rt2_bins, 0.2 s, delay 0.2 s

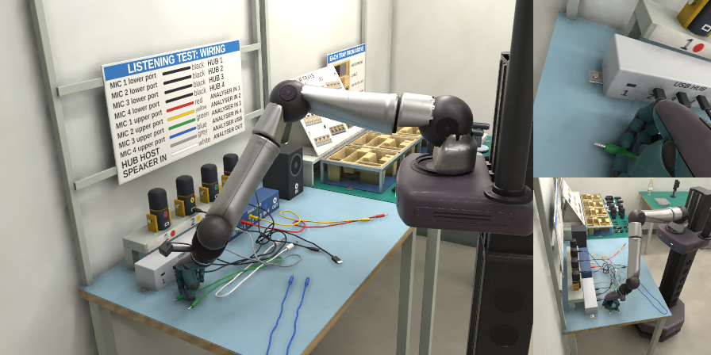R 646 188 -3, 8 17 -98, 70 -71 -7, 0, tips 17 35 107, 18 57 108, 6 43 74, -10 40 66, -22 39 59. Base. Camera 123 1210 729, 26 -90 -35, -96 -27 -4

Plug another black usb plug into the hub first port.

0 128 128 128 128 128 128 254 129 138 122 130 119 122 128 128 125 128 128 125 128 128 126 128 128 128
